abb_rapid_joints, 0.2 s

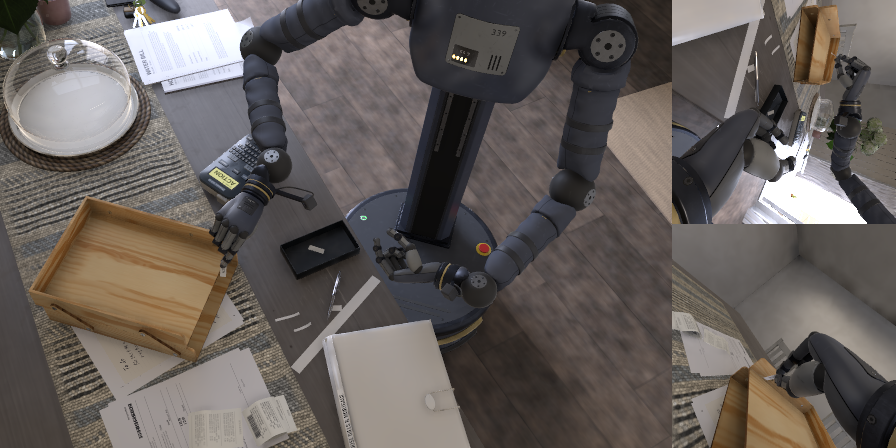R joints -1 49 -21 107 -36 -38 71, 573 -381 163, 65 -28 -71, 75 4 66, 0, tips 15 40 124, 17 51 125, 6 45 64, -10 42 57, -22 42 52. L joints 21 10 -37 70 102 -73 43, 403 -89 132, -61 -74 30, -39 60 69, 10, tips 15 -29 124, 15 -65 125, 6 -44 74, -10 -40 66, -21 -39 59. Torso joints 759. Camera 1285 -43 1433, -56 -10 -82, -26 96 7
T_ROB_R: MoveAbsJ [-1.1,48.6,-20.7,106.7,-36.0,-37.8,71.1], vmax, fine, tool0;
T_ROB_R: g_MoveTo 0.0;
T_ROB_R: Set_thumb [14.7,39.8,124.1];
T_ROB_R: Set_index [16.7,50.6,125.3];
T_ROB_R: Set_middle [6.3,44.8,64.3];
T_ROB_R: Set_ring [-10.0,41.8,57.4];
T_ROB_R: Set_little [-21.9,41.6,52.2];
T_ROB_L: MoveAbsJ [21.1,9.9,-37.2,69.7,102.0,-73.1,42.7], vmax, fine, tool0;
T_ROB_L: g_MoveTo 10.3;
T_ROB_L: Set_thumb [15.3,-28.9,124.0];
T_ROB_L: Set_index [15.4,-65.0,125.3];
T_ROB_L: Set_middle [6.2,-43.5,74.0];
T_ROB_L: Set_ring [-9.6,-40.5,65.8];
T_ROB_L: Set_little [-21.3,-39.2,59.3];
Set_torso [758.5];

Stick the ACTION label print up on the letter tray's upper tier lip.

T_ROB_R: MoveAbsJ [5.5,44.1,-22.8,99.3,-32.4,-42.9,67.7], vmax, fine, tool0;
T_ROB_R: Set_thumb [15.8,46.9,121.8];
T_ROB_R: Set_index [17.8,43.5,122.9];
T_ROB_R: Set_middle [6.3,44.9,64.3];
T_ROB_R: Set_ring [-10.4,41.3,58.1];
T_ROB_R: Set_little [-21.5,41.6,52.1];
T_ROB_L: MoveAbsJ [20.7,10.8,-36.9,70.8,102.4,-73.5,43.0], vmax, fine, tool0;
T_ROB_L: g_MoveTo 9.9;
T_ROB_L: Set_thumb [15.0,-28.3,124.2];
T_ROB_L: Set_index [15.5,-64.7,125.5];
T_ROB_L: Set_middle [6.1,-43.3,74.0];
T_ROB_L: Set_ring [-9.7,-40.8,65.4];
T_ROB_L: Set_little [-21.1,-39.3,59.4];
